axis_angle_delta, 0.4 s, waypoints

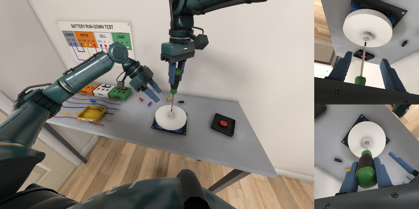R 477 43 1061, -1 0 -100, -80 60 1, 29. L 471 110 982, 6 -65 -76, 100 8 1, 56. Base. Camera 112 20 1243, 74 19 -65, 25 -97 0

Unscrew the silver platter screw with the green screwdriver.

right position: -0.1 0.1 -0.4; rotation: -0.87 0.17 0.45 0.1; gripper: 0.0
left position: 0.0 0.0 0.0
base: 0.0 0.0 0.0
